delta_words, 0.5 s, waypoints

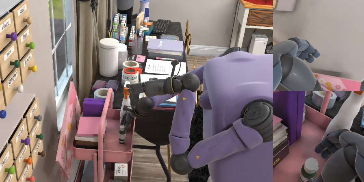R -7 1027 1447, -36 92 -17, -11 14 98, 57, tips 17 4 105, 26 76 107, 7 76 107. L 49 660 1212, -50 39 78, 82 -8 57, 83, tips 17 11 104, 26 -92 107, 7 -92 107. Camera 1817, 2 50 87, 100 -5 0

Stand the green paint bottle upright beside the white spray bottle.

R right 64 up 71 near 2 tipaway 0 open 13t500493500i500506500m500506500 L right 0 tipaway 0
